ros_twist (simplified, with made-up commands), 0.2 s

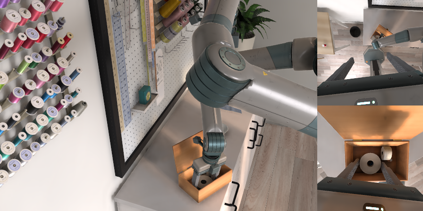R 487 -58 30, 14 -17 -98, -76 -65 0, 85. L 441 40 561, 0 0 -100, 0 -100 0, 128. Camera 408 967 1059, 20 -82 -53, -98 -21 -5

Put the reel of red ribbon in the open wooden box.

right_twist: {linear: {x: 0.000, y: 0.000, z: 0.000}, angular: {x: 0.00, y: 0.00, z: 0.00}}
right_gripper: {position: 0.092}
left_twist: {linear: {x: 0.000, y: 0.000, z: 0.000}, angular: {x: 0.00, y: 0.00, z: 0.00}}
left_gripper: {position: 0.128}
